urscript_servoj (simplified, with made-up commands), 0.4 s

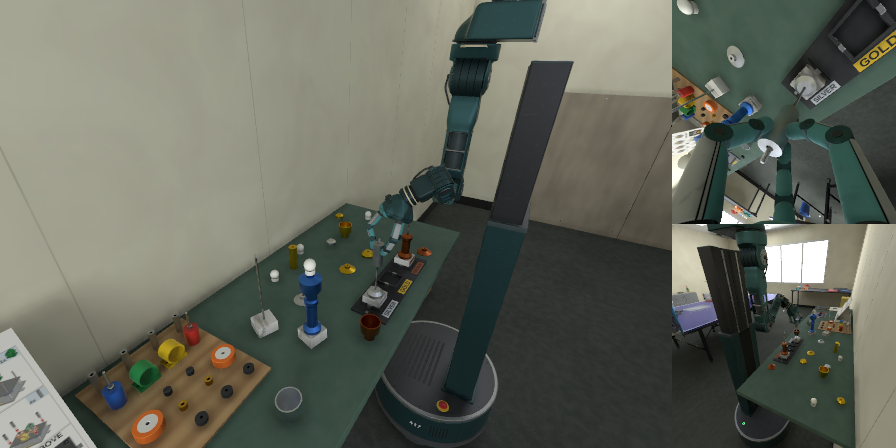R joints -92 -3 124 -50 -91 -101, 176 355 206, 17 39 -91, -97 -8 -21, 21, tips 0 -24 152, 9 5 147, -19 11 151. Torso joints 804. Base. Camera -99 1095 697, 44 -76 -47, -86 -50 1
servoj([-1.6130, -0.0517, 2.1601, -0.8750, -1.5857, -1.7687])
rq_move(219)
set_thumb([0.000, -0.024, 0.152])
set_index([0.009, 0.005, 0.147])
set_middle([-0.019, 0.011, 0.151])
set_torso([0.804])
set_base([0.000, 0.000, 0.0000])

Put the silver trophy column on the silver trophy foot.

servoj([-1.6162, -0.1130, 1.9179, -0.8958, -1.3930, -1.5292])
rq_move(244)
set_thumb([-0.001, -0.006, 0.144])
set_index([0.007, -0.002, 0.144])
set_middle([-0.004, -0.007, 0.141])
